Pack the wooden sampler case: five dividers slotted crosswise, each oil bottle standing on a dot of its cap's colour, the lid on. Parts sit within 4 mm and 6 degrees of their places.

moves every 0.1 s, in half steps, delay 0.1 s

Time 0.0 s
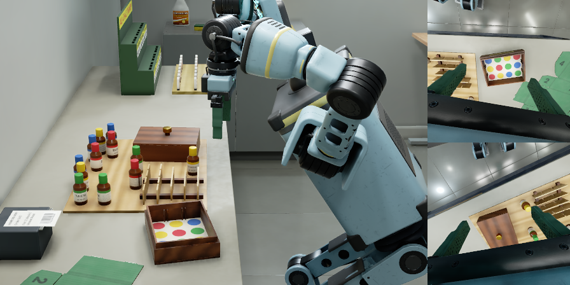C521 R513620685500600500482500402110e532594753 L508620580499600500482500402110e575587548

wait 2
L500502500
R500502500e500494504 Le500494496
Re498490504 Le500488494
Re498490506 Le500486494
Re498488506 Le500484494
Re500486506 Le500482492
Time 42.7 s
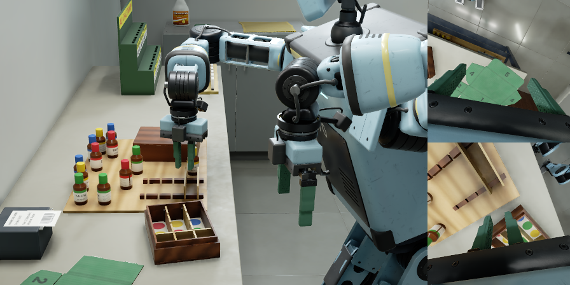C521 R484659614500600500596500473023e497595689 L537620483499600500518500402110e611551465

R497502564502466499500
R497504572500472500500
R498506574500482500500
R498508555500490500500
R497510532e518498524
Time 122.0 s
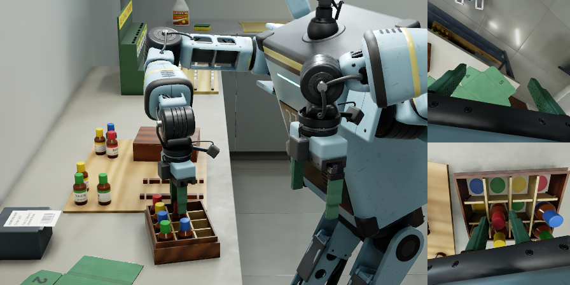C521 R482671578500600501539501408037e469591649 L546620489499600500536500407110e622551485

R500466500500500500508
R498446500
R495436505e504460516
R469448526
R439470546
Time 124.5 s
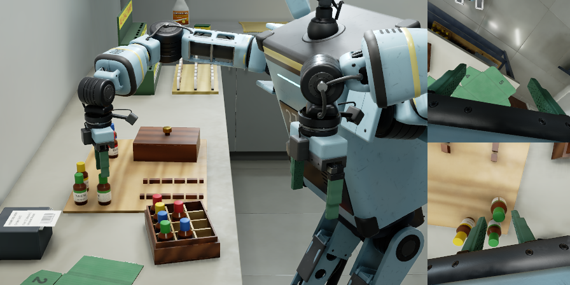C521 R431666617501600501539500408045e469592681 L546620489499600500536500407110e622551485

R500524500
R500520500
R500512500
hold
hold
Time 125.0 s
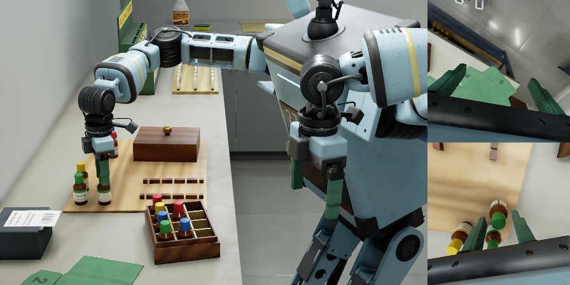C521 R431671617501600501539500408045e469595680 L546620489499600500536500407110e622551485

R500500500500500500460
R500500500500500500460
R500500500500500500461
hold
hold
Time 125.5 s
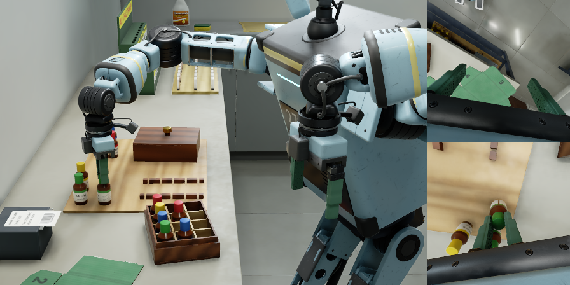C521 R431671617501600501539500408021e469595680 L546620489499600500536500407110e622551485

hold
R500484500
R500466500
R502446498e504468503
R509430493
R524420479
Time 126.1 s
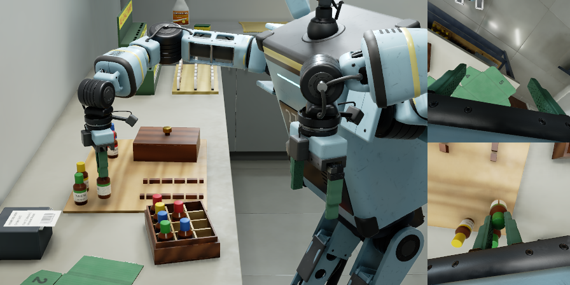C521 R431664617501600501539500408020e469592681 L546620489499600500536500407110e622551485

R538422465
R553436451
R564456442e500470470
R571474435e499474458
R575486433e499482454
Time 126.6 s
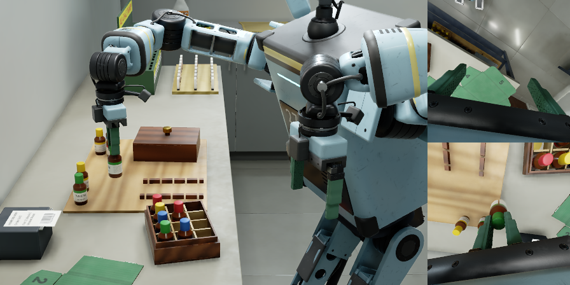C521 R442646606501600501539500408020e470582677 L546620489499600500536500407110e622551485

R574494431e500484450
R574502431
R574500431
R574502431
R574502431
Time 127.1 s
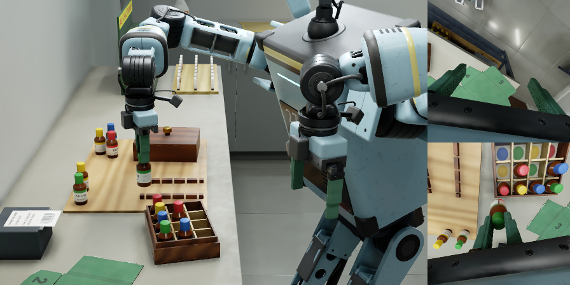C521 R463644587501600501539501408020e470578663 L546620489499600499536500407110e622551485

R573504433e510492434
R567506440e513492436
R556506449e513496442
R538508465
R522508479
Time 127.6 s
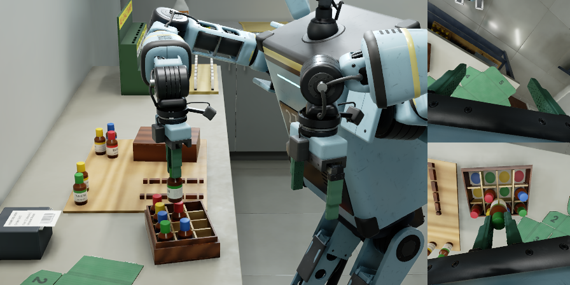C521 R481646570501600501539501408020e473577645 L546620489499600500536500407110e622551485

R509508491
R502502498
hold
hold
R500518500
R500536500
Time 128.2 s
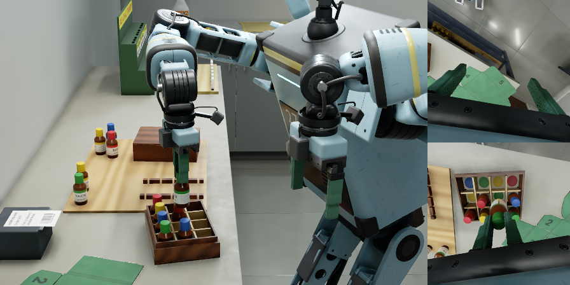C521 R484647567501600500539500408020e474578642 L546620489499600500536500407110e622551485

R500546500
R498548500
R500544500
R500536500
R500534500e500510496
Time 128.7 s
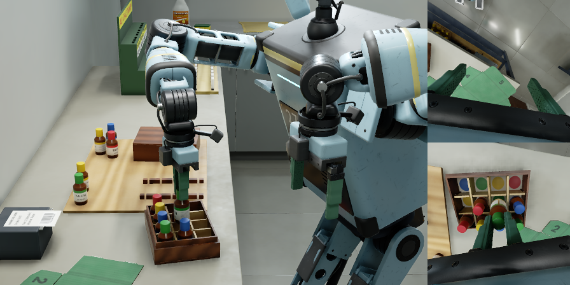C521 R484658567501600501539500408020e472584640 L546620489499600500536500407110e622551485

R500534500
R500532500
R498534500
R498530500
R500526500
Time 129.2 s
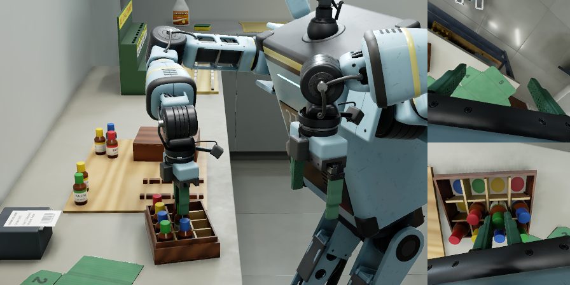C521 R484668567501600501539500408020e472589639 L546620489499600500536500407110e622551485

R500514500
R500504500
hold
hold
R500500500500500500517
hold
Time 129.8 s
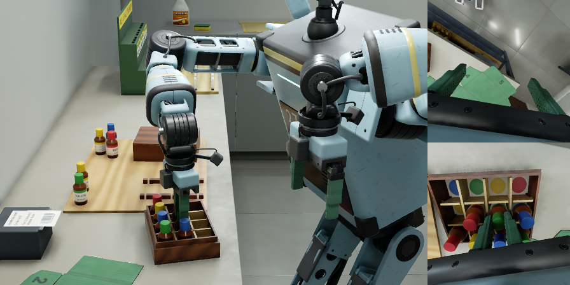C521 R484671567501600500539500408020e472591639 L546620489499600500536500407110e622551485

hold
hold
hold
hold
R500484500
R500466502500500500508
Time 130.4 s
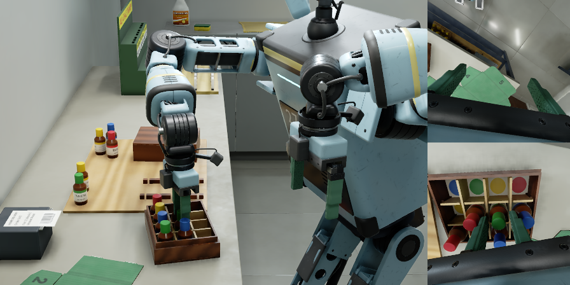C521 R484671567501600501539500408037e472591639 L546620489499600500536500407110e622551485

R497450508
R490444519e499464524
R476464551e492470551
R461488581
R455500596
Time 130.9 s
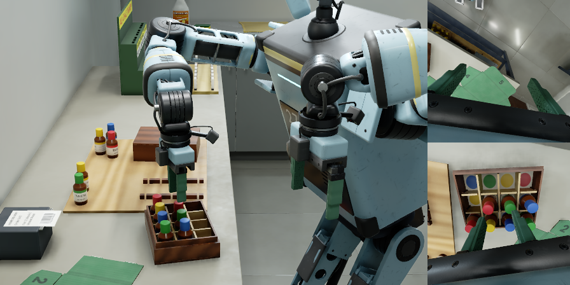C521 R481660575501600500539500408045e471584646 L546620488499600500536500407110e622551485

R453500596
R455500596e499496595
R457500594e505494594
R455500594e511498589
R455502596
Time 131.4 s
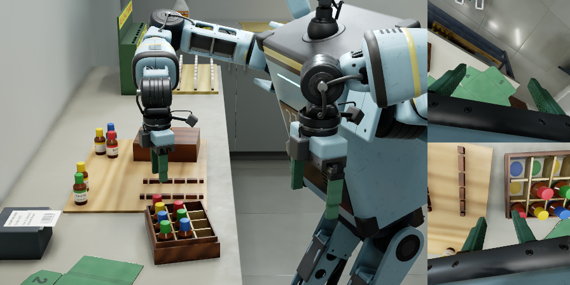C521 R468660602501600500539500408045e469583673 L546620489499600500536500407110e622551485

R453498596
R455502596
R455500594
R455500594e531506573
R455500596e535504570
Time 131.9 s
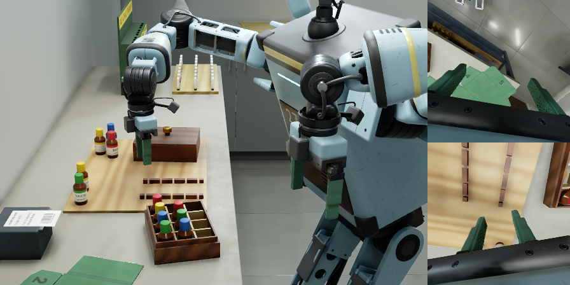C521 R456660628501600500539500408045e475586698 L546620489499600500536500407110e622551485

R455500596e536510566
R455500594e535512558
R455500594
R455502596
R455500596
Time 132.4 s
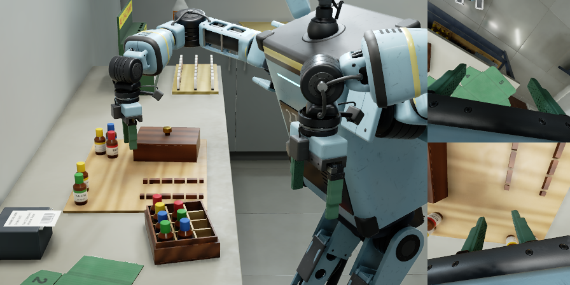C521 R444660655501600500539500408045e485589715 L546620489499600500536500407110e622551485

R455500596502500502500
R455500594e523504525
R455502594
R455502592
R460506585
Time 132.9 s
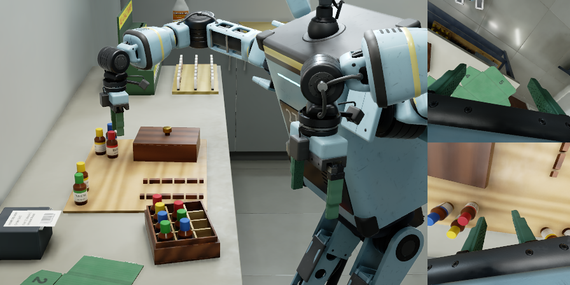C521 R431661681501600501539500408045e492592724 L546620489499600500536500407110e622551485

R466506572
R476508551
R483508530
R491506513
hold
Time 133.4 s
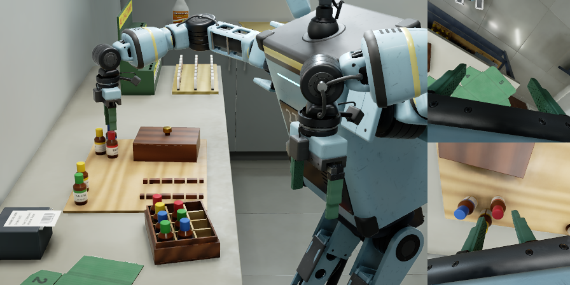C521 R424663696501600501539500408045e493594725 L546620489499600500536500407110e622551485

hold
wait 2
R502512500
R502524500
R500530500
R500528500
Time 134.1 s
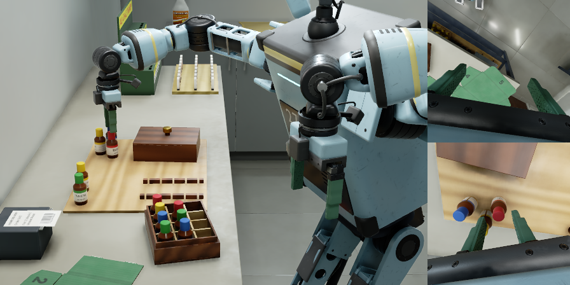C521 R424665696501600501539501408045e493595725 L546620489499600500536500407110e622551485

R500524500e496500497
R500520500e493498495
R500512500
hold
hold
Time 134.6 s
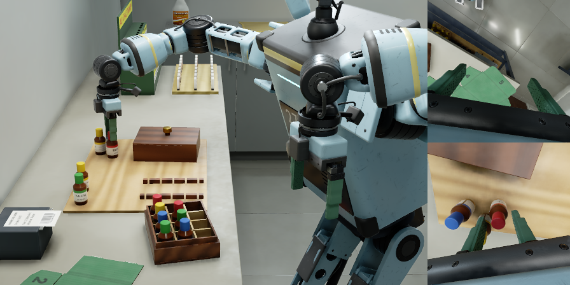C521 R424671696501600501539501408045e492596724 L546620489499600500536500407110e622551485

R500500500500500500460
R500500500500500500460
R500500500500500500462
hold
hold
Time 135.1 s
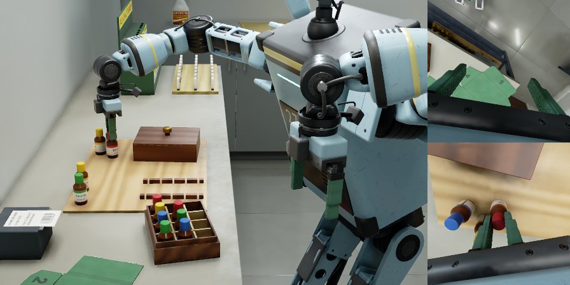C521 R424671696501600501539501408021e492596724 L546620489499600500536500407110e622551485

hold
R500482500
R500462498
R503438494
R510422485
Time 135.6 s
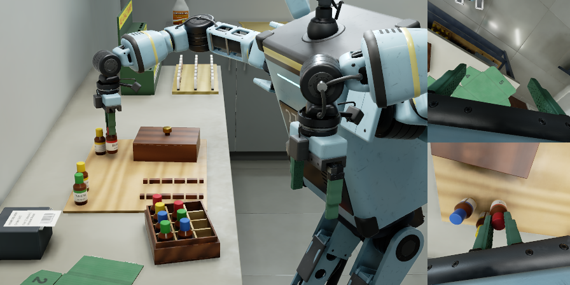C521 R424666696501600501539501408020e493595725 L546620489499600500536500407110e622551485

R522418461
R533426440
R543444422e498476496
R548462412
R551478405
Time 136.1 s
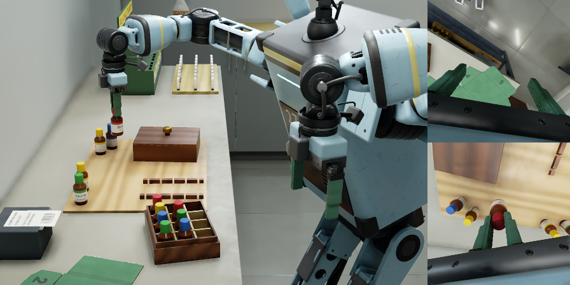C521 R433647681500600502539501408020e495590726 L546620489499600500536500407110e622551485

R551488403
R551498403e477482473
R551500403e474478467
R553500403e471480461
R553500403e466482452
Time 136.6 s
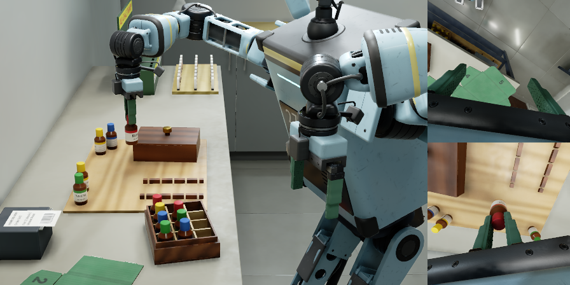C521 R447644654500600502539501408020e489585719 L546620489499600499536500407110e622551485

R551500403e465478446
R553502405e464480438
R553500405e466480434
R551500403e467478425
R551498403e470476421
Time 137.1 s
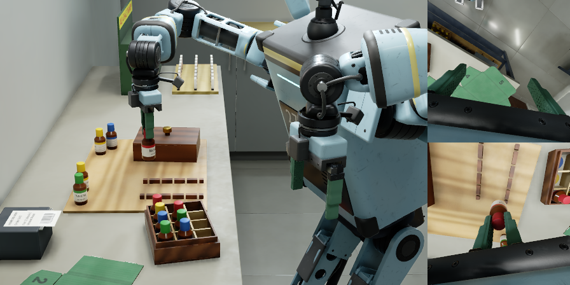C521 R461644628500600501539501408020e480579703 L546620489499600499536500407110e622551485

R553500403
R553500403
R553500403
R551500405e490482400
R551502405
